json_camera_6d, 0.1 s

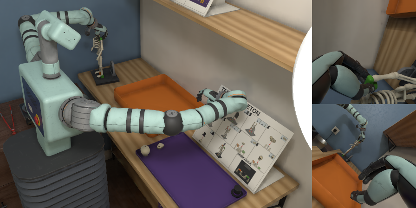R 200 -4 1404, -30 47 83, -49 -82 29, 25, tips 13 21 105, 17 58 105, 4 58 105. L -321 -386 1882, -18 50 84, -93 19 -32, 8, tips 12 -27 104, 17 -47 104, 4 -48 105. Base. Camera 1059, 2 -82 -57
{"right": {"position": [0.200, -0.004, 1.404], "rotation": [-0.822, 0.317, -0.474, -0.487, -0.823, 0.294], "gripper": 0.025, "thumb": [0.013, 0.021, 0.105], "index": [0.017, 0.058, 0.105], "middle": [0.004, 0.058, 0.105]}, "left": {"position": [-0.321, -0.386, 1.882], "rotation": [0.319, 0.843, -0.433, -0.930, 0.190, -0.316], "gripper": 0.008, "thumb": [0.012, -0.027, 0.104], "index": [0.017, -0.047, 0.104], "middle": [0.004, -0.048, 0.105]}, "base": [0.000, 0.000, 0.000]}

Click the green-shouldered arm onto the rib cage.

{"right": {"position": [0.200, -0.004, 1.404], "rotation": [-0.822, 0.317, -0.474, -0.487, -0.823, 0.294], "gripper": 0.025, "thumb": [0.013, 0.020, 0.105], "index": [0.017, 0.058, 0.105], "middle": [0.004, 0.059, 0.105]}, "left": {"position": [-0.321, -0.380, 1.886], "rotation": [0.319, 0.843, -0.434, -0.930, 0.188, -0.317], "gripper": 0.000, "thumb": [0.017, -0.061, 0.086], "index": [0.017, -0.026, 0.093], "middle": [0.004, -0.034, 0.098]}, "base": [0.000, 0.000, 0.000]}
